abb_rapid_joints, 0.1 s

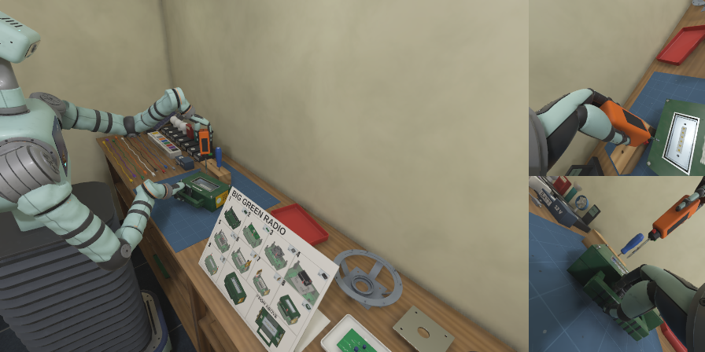R joints 20 10 -53 99 -7 -63 68, 437 51 46, 39 14 -91, 85 33 42, 15, tips 12 24 104, 18 51 105, 3 52 105. L joints 58 28 -27 95 74 -119 77, 563 108 279, -1 -2 -100, -99 14 1, 36, tips 6 -17 107, 21 -65 109, 1 -67 111. Torso joints 329. Base. Camera 207 -927 738, 47 72 -51, 85 -53 4
T_ROB_R: MoveAbsJ [20.3,10.0,-52.5,98.6,-7.1,-63.2,67.6], vmax, fine, tool0;
T_ROB_R: g_MoveTo 15.1;
T_ROB_R: Set_thumb [12.5,24.2,104.3];
T_ROB_R: Set_index [18.0,51.5,105.2];
T_ROB_R: Set_middle [3.0,52.4,105.4];
T_ROB_L: MoveAbsJ [58.5,27.9,-26.6,95.4,74.3,-118.6,77.2], vmax, fine, tool0;
T_ROB_L: g_MoveTo 36.3;
T_ROB_L: Set_thumb [5.8,-17.3,106.7];
T_ROB_L: Set_index [21.4,-65.2,108.7];
T_ROB_L: Set_middle [1.3,-67.1,111.5];
Set_torso [328.6];
Set_base [0.0,0.0,0.0];

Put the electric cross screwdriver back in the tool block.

T_ROB_R: MoveAbsJ [20.3,10.0,-52.6,98.6,-7.4,-63.1,67.8], vmax, fine, tool0;
T_ROB_R: g_MoveTo 0.2;
T_ROB_R: Set_thumb [13.5,36.2,100.8];
T_ROB_R: Set_index [17.4,42.9,102.2];
T_ROB_R: Set_middle [3.5,49.4,103.9];
T_ROB_L: MoveAbsJ [55.0,33.2,-24.9,101.8,78.5,-125.6,87.0], vmax, fine, tool0;
T_ROB_L: g_MoveTo 21.2;
T_ROB_L: Set_thumb [10.4,-51.3,98.0];
T_ROB_L: Set_index [19.9,-52.7,107.7];
T_ROB_L: Set_middle [2.4,-50.7,108.5];
